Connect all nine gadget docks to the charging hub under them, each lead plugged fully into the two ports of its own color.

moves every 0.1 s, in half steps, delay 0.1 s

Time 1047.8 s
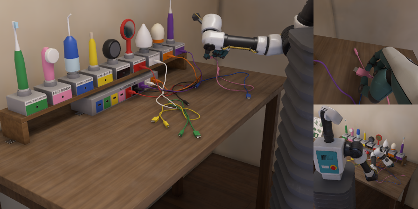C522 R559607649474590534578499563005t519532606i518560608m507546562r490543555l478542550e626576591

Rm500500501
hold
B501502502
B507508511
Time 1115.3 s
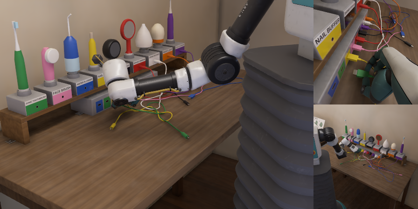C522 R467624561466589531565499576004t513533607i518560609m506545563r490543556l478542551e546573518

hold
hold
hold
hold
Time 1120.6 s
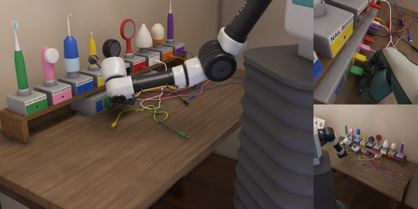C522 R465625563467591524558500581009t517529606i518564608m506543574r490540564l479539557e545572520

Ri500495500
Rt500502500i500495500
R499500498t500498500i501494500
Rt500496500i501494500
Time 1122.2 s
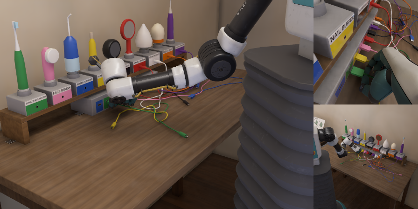C522 R465625564466591524558500581000t517535606i519550607m506543570r490540562l479539556e545572520

R483494506i504484488m500500497l500500498
R481492507m500500497r500500497l500500498
R478490508m500500497r499501497l500501498
R475490507m500500497
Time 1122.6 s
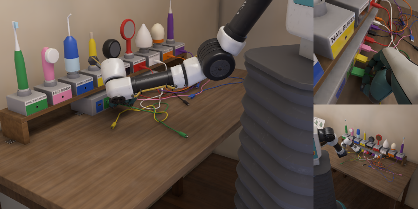C522 R465626564467591524559500581000t516537604i520550607m506543566r491540559l479540553e543571520

hold
hold
R481492505m500501499r500501499l500501499
hold
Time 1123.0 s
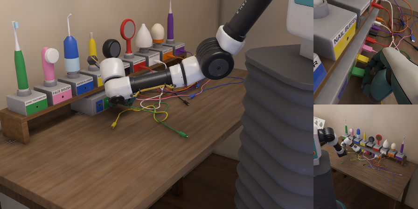C522 R464626565467591525559499581000t516537604i520550606m506543564r490541557l479541552e543571520

hold
R481490501
R482490498m500501500r500502499
R482490496
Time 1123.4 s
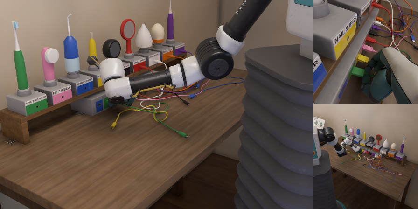C522 R464626565467591525559499581000t516537604i520550606m506544563r490542556l478542551e542571520

hold
R484490497
hold
hold
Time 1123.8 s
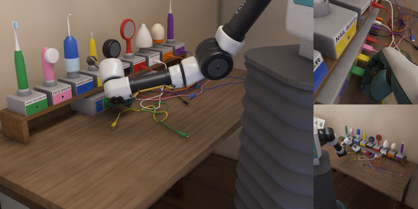C522 R463626564467591525559500581000t517537604i520550606m506545563r490543556l478542551e542571519

R489492500i504484489
R493494498t502510495i502490493m500500502r500499502l500499501
R496496500500500500500t501503499i500501498m500499504r500498505l501498505
R499496498t501497502i499510501m500499509r500496507
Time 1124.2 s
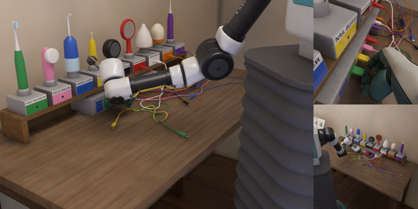C522 R463626564467591525559500581000t517537605i519551607m507545565r490542558l478541552e543571519

R501494497t500496502i498511501m500499505r500498508l500499504
R506488498502500499500i498510502m500500503r500499505
R514476493t500497501i499506501m500500502r500501503l500500502
R523462487500500500500t500499500r500500502
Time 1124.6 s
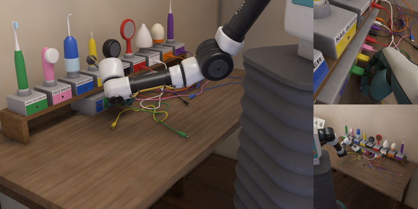C522 R463625564467591525559499581004t517533606i518561607m507544570r490540565l478539556e543572520

R533446473499498503500i500500501r500500501
R540438457499492503500i500499500m500500502l500500502
R536450431500478504500
R527470413499464509500
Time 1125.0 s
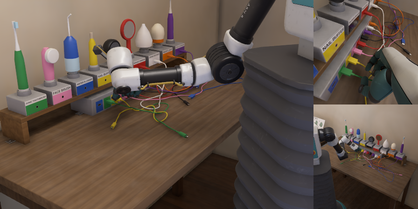C522 R471614555463590522553501585006t517532606i518562608m507544573r490540566l478539559e555576521

R518486406498456511500m500500501
R512494412497456510500
R507500427496464508500
R504500447496474508500
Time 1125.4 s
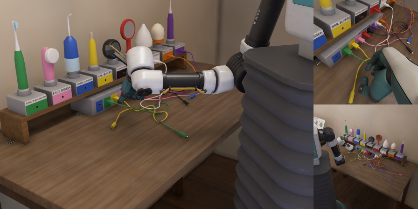C522 R473612537453588508527505596005t517532606i518562608m507544574r490540566l478539559e568581514

R501498474
R500498489
R499498498500498500500
hold
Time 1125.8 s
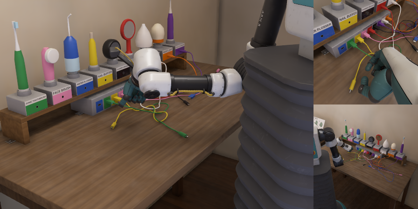C522 R473612534451587505521507598005t517532606i518562608m507544574r490540566l478539559e570582512

hold
B500500497
B500499489
B499498477
